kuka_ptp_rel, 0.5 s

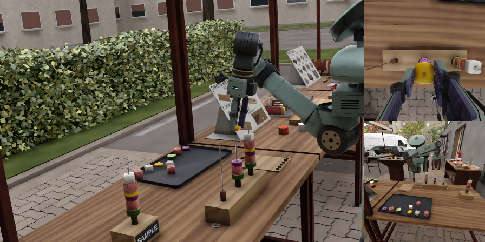R joints 13 124 -56 105 -58 112 106, 473 287 1090, 21 0 -98, 1 -100 0, 30. Torso joints 562. Base. Camera -79 1475 1437, 52 -82 -24, -86 -51 -9

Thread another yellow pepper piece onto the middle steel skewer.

PTP_REL {A1 1.28, A2 -2.74, A3 -2.88, A4 6.50, A5 -2.02, A6 -4.47, A7 2.24}
GRIP(23.9)
